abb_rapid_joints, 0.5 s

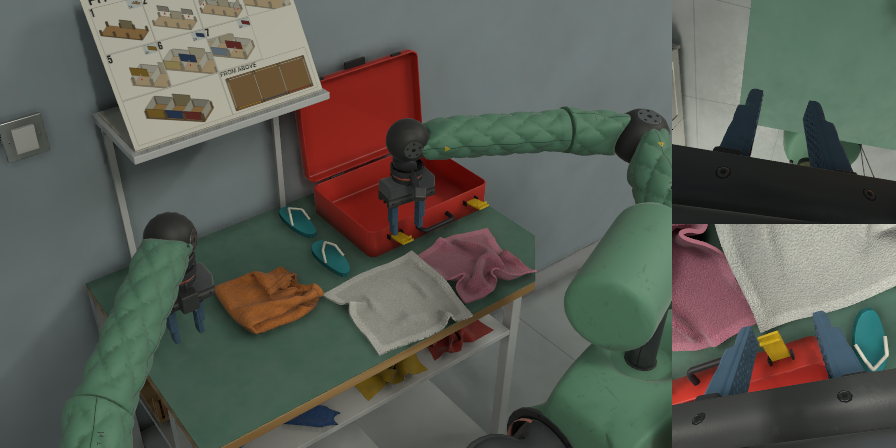R joints 102 39 -89 107 -79 95 -103, 725 -102 944, 0 0 -100, 13 99 0, 50. L joints 112 70 -97 112 101 -99 43, 676 433 966, 1 0 -100, 0 -100 0, 37. Torso joints 462. Camera -407 791 1978, 69 -43 -58, -55 -83 -3
T_ROB_R: MoveAbsJ [102.3,39.1,-89.3,107.4,-78.8,94.9,-103.5], vmax, fine, tool0;
T_ROB_R: g_MoveTo 49.8;
T_ROB_L: MoveAbsJ [112.0,69.7,-97.4,111.7,101.5,-98.9,42.7], vmax, fine, tool0;
T_ROB_L: g_MoveTo 36.8;
Set_torso [461.9];

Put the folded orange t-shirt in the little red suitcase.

T_ROB_R: MoveAbsJ [103.1,35.3,-90.8,104.5,-78.5,93.3,-82.1], vmax, fine, tool0;
T_ROB_R: g_MoveTo 46.8;
T_ROB_L: MoveAbsJ [111.6,69.5,-97.3,112.5,100.3,-97.6,43.5], vmax, fine, tool0;
